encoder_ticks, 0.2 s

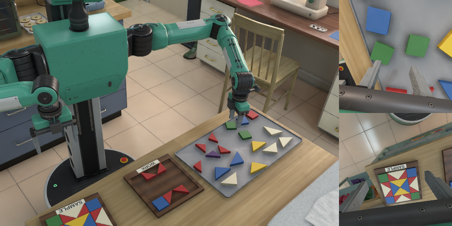R joints 105 56 -86 126 -74 98 -109, 443 -233 1042, 0 0 -100, 0 100 0, 110. L joints 85 88 -96 110 86 -80 -79, 448 528 851, 0 0 -100, 98 -20 0, 56. Torso joints 572. Base. Camera 1350 -375 1853, -67 41 -62, 50 86 4
3240,2690,1065,3476,1206,3163,803,110,3011,3051,961,3304,3026,1139,1150,56,572,0,0,2048

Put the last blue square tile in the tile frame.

3240,2689,1064,3476,1205,3163,802,110,2989,3101,962,3267,3033,1163,1043,56,572,0,0,2048
